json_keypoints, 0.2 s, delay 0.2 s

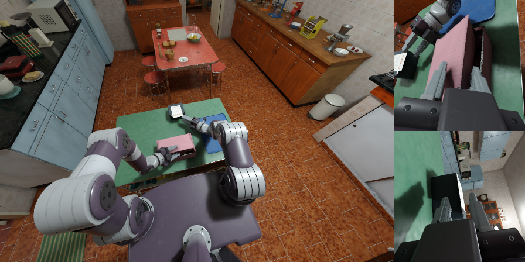R 623 -87 74, 71 70 0, 0 0 100, 34. L 365 14 111, 43 -72 -54, -77 2 -64, 43. Base. Camera 10 -19 846, 52 -14 -84, -26 -96 0
{"right": {"points": [537.6, -171.4, 74.4, 622.8, -86.9, 47.2, 622.9, -87.0, 101.6]}, "left": {"points": [312.7, 100.5, 176.3, 340.2, 14.7, 91.0, 389.0, 13.7, 131.2]}, "base": [0.0, 0.0, 0.000]}

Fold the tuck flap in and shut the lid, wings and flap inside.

{"right": {"points": [547.5, -160.7, 74.4, 632.7, -76.2, 47.2, 632.8, -76.3, 101.5]}, "left": {"points": [329.7, 100.3, 187.8, 317.8, 15.1, 93.5, 399.1, 13.5, 124.9]}, "base": [0.0, 0.1, 0.000]}
